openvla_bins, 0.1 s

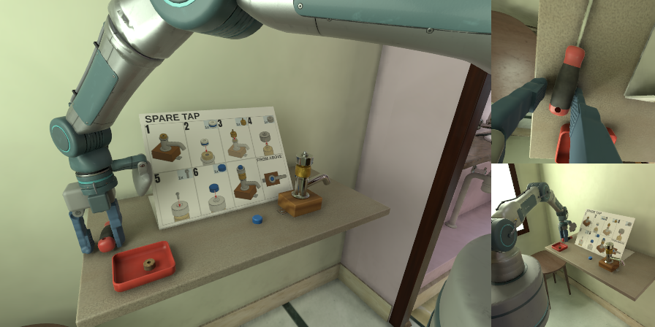R -292 172 563, 6 92 38, 92 -20 33, 45. Base. Camera 381, 2 -93 -36

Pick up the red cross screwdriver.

128 128 128 128 128 128 127 128 128 128
